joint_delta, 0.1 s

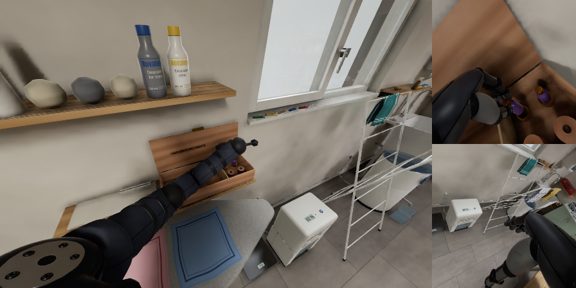R joints 43 89 19 99 93 -114 10, 334 -511 1442, 0 0 -100, 100 0 0, 96, tips 15 -12 123, 21 106 124, 4 106 125, -13 107 122, -28 104 102. L joints 51 16 -37 72 -7 -92 67, 705 261 1071, 13 14 -98, -68 -71 -19, 8, tips 15 -35 125, 24 -57 125, 6 -58 126, -10 -43 56, -22 -42 51. Torso joints 851. Base. Head 26 34. Camera 130 39 1580, 74 36 -56, 44 -90 0

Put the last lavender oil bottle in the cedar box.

L497500500503499500502492t500487496i499505498m500507497r500501500l501501500 B500500500 E500500
